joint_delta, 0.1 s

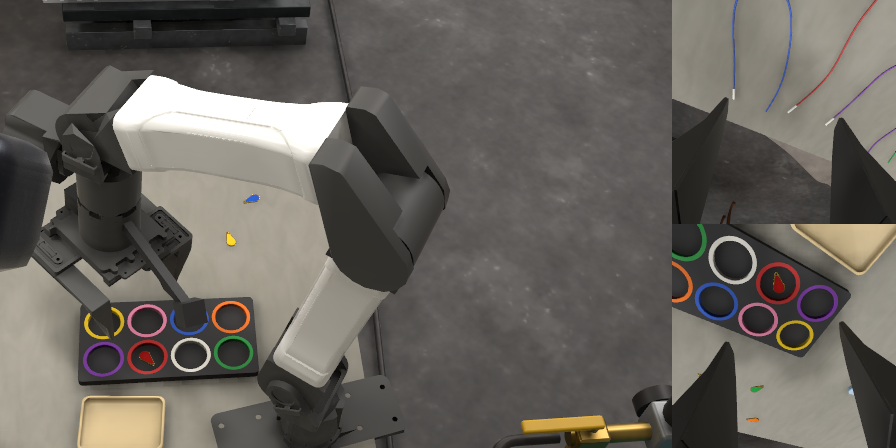R joints 47 -11 119 69 90 18, 180 -148 919, 4 5 -100, -49 87 2, 75. L joints 0 20 74 81 89 5, 396 293 965, 8 -2 -100, -8 100 -3, 75. Camera -376 -71 1768, 56 -28 -78, -31 -94 11

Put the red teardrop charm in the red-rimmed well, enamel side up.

R500498485518500500500
